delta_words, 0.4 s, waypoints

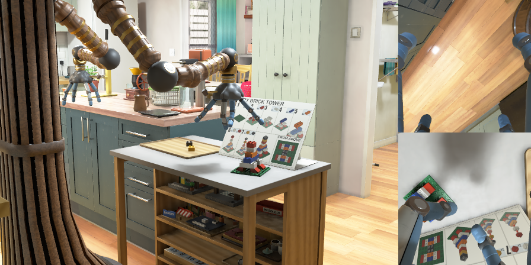R 122 349 1992, 1 100 0, 34 0 94, 41, tips 0 -31 179, 141 0 162, 0 30 179, -145 0 159. L -685 341 2752, 0 100 0, 64 0 -77, 195, tips 0 110 179, 110 0 179, 0 -110 179, -110 0 179. Base. Camera 529, 0 19 98, 100 0 0

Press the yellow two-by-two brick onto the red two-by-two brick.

R left 97 down 2 away 109 ccw 10 close 1t500500500i502500498m500500500r499500499 L right 0 B500500500
